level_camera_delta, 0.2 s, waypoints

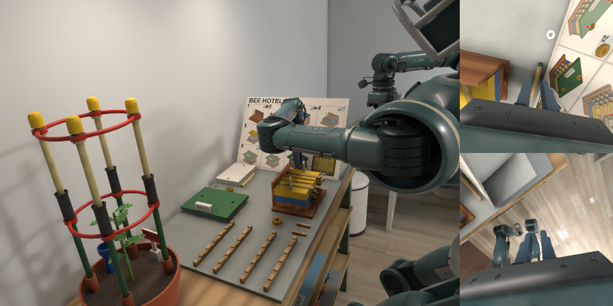R 486 372 1057, -1 100 -1, 77 1 64, 18. L 201 488 1057, 8 100 -4, 49 0 87, 19. Base. Camera 566, -4 37 93, 99 11 0

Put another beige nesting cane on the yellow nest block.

R500500500 L499528500500500500499 B500500500
